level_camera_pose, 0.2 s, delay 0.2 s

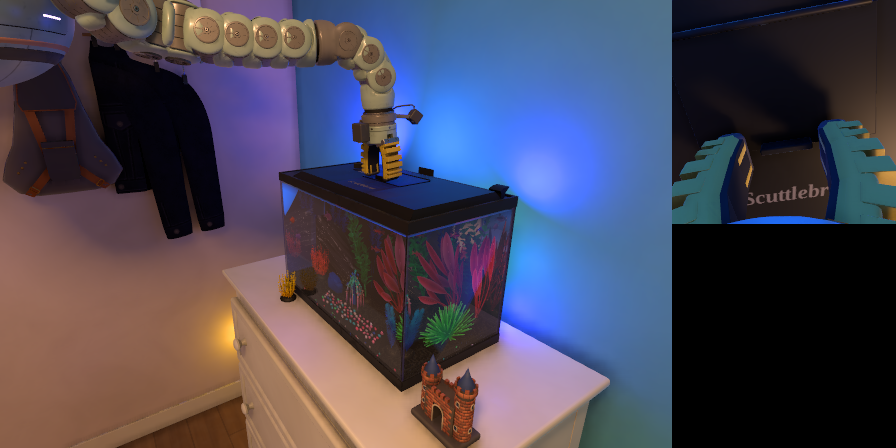R 92 162 806, 6 100 3, 52 0 -86, 45. Camera 482, -1 32 95, 100 2 0
R523540452506600503552500414045

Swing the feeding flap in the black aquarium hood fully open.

R523542452507600504552500414044
